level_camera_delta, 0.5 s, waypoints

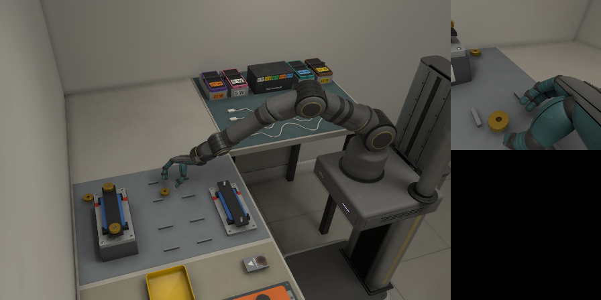R -142 949 964, -36 83 -43, -76 0 64, 44, tips 13 11 104, 20 68 105, 5 67 105. Base. Camera 988, 3 64 77, 100 -4 0

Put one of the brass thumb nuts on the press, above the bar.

R481528476500501501501t500500500i500500500m500500500 B500500500
